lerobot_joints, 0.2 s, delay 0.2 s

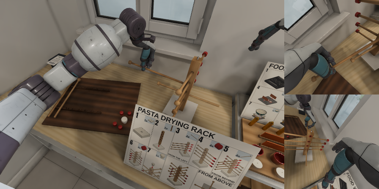R joints 95 61 -53 106 86 -76 3, 715 -286 423, 0 0 -100, 78 62 0, 119, tips 21 -14 152, 30 130 153, 6 130 155. L joints 77 37 -44 96 52 -90 23, 783 183 231, -20 6 -98, -94 28 21, 5, tips 22 -44 153, 34 -70 155, 9 -69 155. Torso joints 483. Base. Head 17 48. Camera 190 22 685, 64 19 -74, 29 -96 0
{"right_j1.pos": 94.9, "right_j2.pos": 61.3, "right_j3.pos": -52.6, "right_j4.pos": 105.9, "right_j5.pos": 86.0, "right_j6.pos": -75.9, "right_j7.pos": 2.6, "right_grip.pos": 100, "right_thumb_x.pos": 21.3, "right_thumb_y.pos": -13.5, "right_thumb_z.pos": 151.6, "right_index_x.pos": 29.8, "right_index_y.pos": 129.8, "right_index_z.pos": 153.4, "right_middle_x.pos": 5.5, "right_middle_y.pos": 130.3, "right_middle_z.pos": 154.5, "left_j1.pos": 77.0, "left_j2.pos": 36.7, "left_j3.pos": -44.4, "left_j4.pos": 95.9, "left_j5.pos": 51.8, "left_j6.pos": -90.0, "left_j7.pos": 23.5, "left_grip.pos": 4, "left_thumb_x.pos": 21.6, "left_thumb_y.pos": -44.2, "left_thumb_z.pos": 153.3, "left_index_x.pos": 33.7, "left_index_y.pos": -69.6, "left_index_z.pos": 154.5, "left_middle_x.pos": 9.0, "left_middle_y.pos": -69.0, "left_middle_z.pos": 154.6, "t1.pos": 483.2, "forward.pos": 0.0, "left.pos": 0.0, "turn_left.pos": 0.0, "pan.pos": 16.7, "tilt.pos": 47.8}

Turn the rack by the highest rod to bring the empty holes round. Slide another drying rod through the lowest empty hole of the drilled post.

{"right_j1.pos": 94.8, "right_j2.pos": 61.3, "right_j3.pos": -52.6, "right_j4.pos": 105.8, "right_j5.pos": 86.0, "right_j6.pos": -75.9, "right_j7.pos": 2.5, "right_grip.pos": 100, "right_thumb_x.pos": 21.7, "right_thumb_y.pos": -13.2, "right_thumb_z.pos": 151.7, "right_index_x.pos": 29.5, "right_index_y.pos": 129.9, "right_index_z.pos": 153.5, "right_middle_x.pos": 5.1, "right_middle_y.pos": 129.9, "right_middle_z.pos": 154.5, "left_j1.pos": 77.0, "left_j2.pos": 36.5, "left_j3.pos": -44.5, "left_j4.pos": 96.0, "left_j5.pos": 51.8, "left_j6.pos": -90.1, "left_j7.pos": 23.6, "left_grip.pos": 0, "left_thumb_x.pos": 23.4, "left_thumb_y.pos": -59.9, "left_thumb_z.pos": 148.4, "left_index_x.pos": 32.2, "left_index_y.pos": -63.2, "left_index_z.pos": 152.5, "left_middle_x.pos": 8.0, "left_middle_y.pos": -62.0, "left_middle_z.pos": 151.6, "t1.pos": 483.2, "forward.pos": 0.0, "left.pos": -0.1, "turn_left.pos": 0.0, "pan.pos": 16.6, "tilt.pos": 47.8}
